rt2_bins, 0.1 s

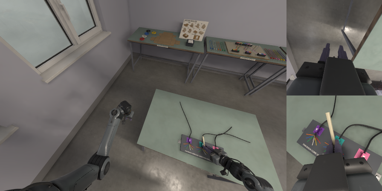R 483 -383 52, 53 47 -71, 65 -76 -1, 8. L 498 253 67, 0 0 -100, 1 -100 0, 30. Base. Camera 229 24 866, 55 19 -81, 33 -94 0

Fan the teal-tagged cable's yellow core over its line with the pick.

0 127 129 130 128 128 114 255 128 128 128 128 128 128 174 128 128 128
